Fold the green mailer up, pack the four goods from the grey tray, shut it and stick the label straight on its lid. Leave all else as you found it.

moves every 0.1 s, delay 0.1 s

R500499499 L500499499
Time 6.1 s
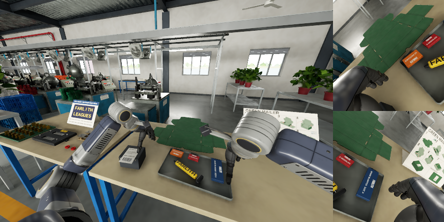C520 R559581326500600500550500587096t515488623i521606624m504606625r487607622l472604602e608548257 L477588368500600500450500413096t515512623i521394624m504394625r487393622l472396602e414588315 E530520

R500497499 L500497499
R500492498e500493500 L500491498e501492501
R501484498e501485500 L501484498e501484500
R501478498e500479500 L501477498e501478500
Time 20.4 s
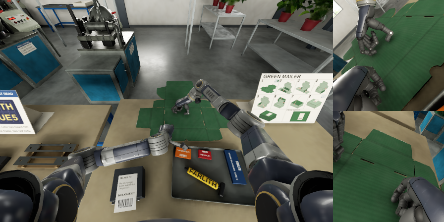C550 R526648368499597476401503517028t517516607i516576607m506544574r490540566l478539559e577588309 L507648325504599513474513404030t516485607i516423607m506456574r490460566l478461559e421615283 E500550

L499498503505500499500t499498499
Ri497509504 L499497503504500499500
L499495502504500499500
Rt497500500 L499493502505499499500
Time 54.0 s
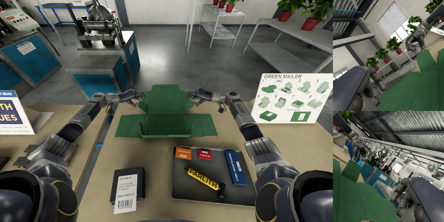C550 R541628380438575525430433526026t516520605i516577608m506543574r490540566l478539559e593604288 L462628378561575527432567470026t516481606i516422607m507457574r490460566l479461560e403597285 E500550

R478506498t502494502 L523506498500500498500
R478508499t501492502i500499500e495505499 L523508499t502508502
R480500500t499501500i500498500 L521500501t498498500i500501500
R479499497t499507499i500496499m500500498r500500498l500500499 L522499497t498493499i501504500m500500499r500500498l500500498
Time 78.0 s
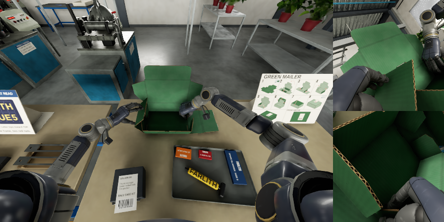C550 R534643359514597521401515500000t515536625i520548625m504548623r488550620l473548608e603588294 L461626347557567547456574449092t515505625i521398626m504397626r487397621l472398604e399612238 E500550

L508500499498486498500t500502499m500500499l500503501e499497489
L505500500496492499500t500492501i500506501m500502500r500505500l500505502e485487502
L504500500495495500500t500480503i500512502m500505501r500504500e480482508
L504500501495495500500t502468501i500518502m500509501l499500500e479480511
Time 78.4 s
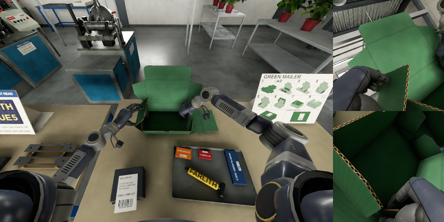C550 R534643359514597521401514500000t515536625i520548625m504548623r488550620l473548608e602588294 L463625347549566556471574439090t514504625i521400625m504398625r488401621l473403606e399611232 E500550

L505499501495495500500t502470499i500517501m500508500
L505500500495494499500t502478497i500513500m500507500r500503500l499499500
L505500500496494499500t502483494i500513498m500512499r500504500l500501500
L505500501496493499500t501493496i500508498m500509499
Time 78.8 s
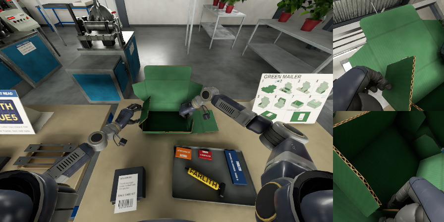C550 R534643359514597521401515500000t515536625i520548625m504548623r488550620l473548608e603587294 L464625346545570555477569431045t515473625i521418627m504408626r488404621l473406607e390601238 E500550

L505500501495493499500t501504499i500501499m500504499r500502500
L505500501495493499500t500513502i500498500m500504500r500510500l500508502
L505501501495492499500t500526502i500489500m500497500r500505500l500503502
L505501500495491499500t500517502i501496500m500503501r500509500l500507502
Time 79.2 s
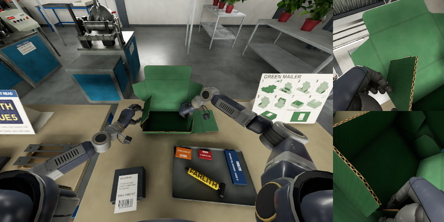C550 R534643359514597521401515500000t515536625i520548625m504548623r488550620l473548608e603587294 L466625347540573555488564424039t515474623i520423626m504418625r488413621l473411609e383589251 E500550

L505501500495491499500t500520500i501490499m500496500r500499500l500499500
L505500500495492498500t501513499i501493499
Lt502512499i500493500
L503500500499499500500i500499500
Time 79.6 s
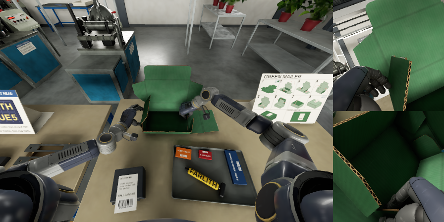C550 R534643359514597521401515500000t515536625i520548625m504548623r488550620l473548608e603587294 L466626346536576555498559419065t513494624i521413625m504415625r488414621l473412609e383587257 E500550

Lt503504500i500502500
Lt503501500
Lt504500500
Lt503495501i500503501m500501500
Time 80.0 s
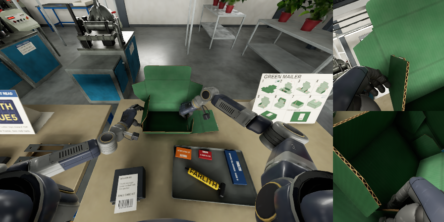C550 R534643359514597521401515500000t515536625i520548625m504548623r488550620l473548608e603587294 L467626346535576554499558419071t513499624i521413625m504414625r488413621l473411609e383587257 E500550

L501500499499500500500t502493501i500504500
L500500492496502503500t502495501i500501500m500499500r500498500l500498500
L498500484494505507500t502500500i500496500m500496500r500496500l500497499
L499500479494504509500t501513500i500485500m500486500r500487500l499490496
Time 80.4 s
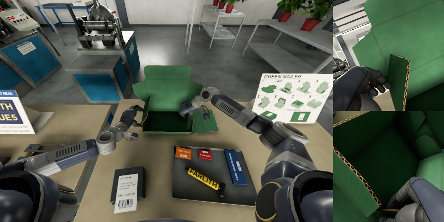C550 R534643359514597521401515500000t515536625i520548625m504548623r488550620l473548608e603587294 L466626344534579551495555417064t515493624i521414625m504414625r488412621l473409609e382584258 E500550

L501500478494500509500t500514500i500488501m500486500r500487500l500492497
L504500478495497509500i500492500r500491500l500493497
L505500479496494510500t500502500i500495499m500497500r500498500l500497498
L509500483498487510500
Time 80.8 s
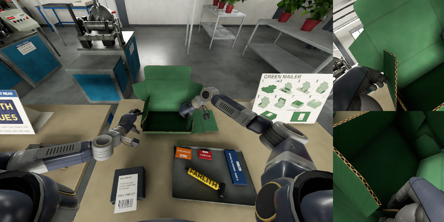C550 R534643359514597521401515500000t515536625i520548625m504548623r488550620l473548608e603587294 L466626333520587544490547412094t515507624i520398625m504399625r487399622l473401605e381572265 E500550

L513499488499480510500i501499500e531553535
L515499492499476508500e545573531
L514501495499476506500i501502501e556567528
L510502502499483505500i501504501e543547515
